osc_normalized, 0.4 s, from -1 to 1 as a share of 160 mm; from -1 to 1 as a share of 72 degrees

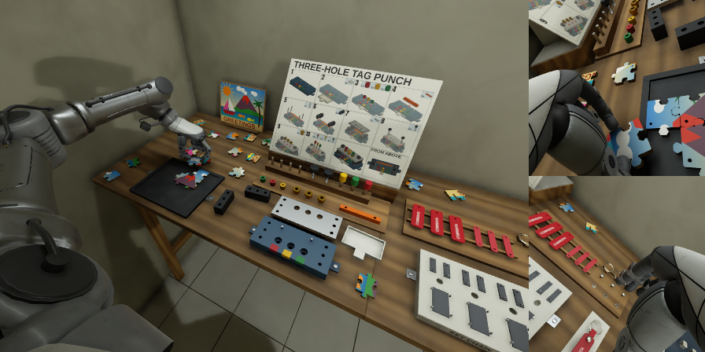R 479 -427 1049, 0 0 -100, 99 14 0, 104, tips 9 -10 133, 25 112 135, 7 113 135, -11 113 131. L 599 554 877, -5 -4 -100, -50 87 -1, 20, tips 15 -24 122, 18 -74 124, 7 -48 68, -11 -46 61. Base. Head 28 42. Camera 128 40 1383, 66 35 -67, 47 -88 0

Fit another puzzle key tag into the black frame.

[0.000, 0.000, 0.000, 0.000, 0.000, 0.000, -1.00, 0.000, 0.000, 0.000, 0.000, 0.000, 0.000, 0.000, 0.000, 0.000, 0.000, 0.000, 0.000, -0.161, -0.027, -0.041, -0.009, 0.014, -0.288, 0.90, 0.000, 0.000, 0.000, 0.000, 0.000, 0.000, 0.000, 0.000, 0.000, 0.000, 0.000, 0.000, 0.000, 0.000, 0.000, 0.000, 0.000]
